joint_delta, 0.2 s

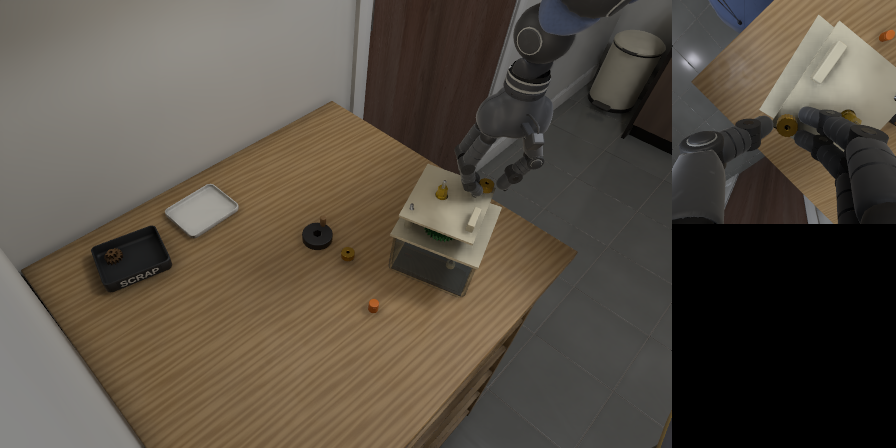R joints 135 46 -120 132 -73 25 129, 567 -237 176, 0 1 -100, 74 67 1, 27, tips 0 -24 177, 15 26 178, -15 24 178. Torso joints 593. Base. Camera 387 428 754, 41 -53 -74, -77 -63 3

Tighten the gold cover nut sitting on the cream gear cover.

R507497493498502503262504t500498500i500500500m500503500 T499 B500500500
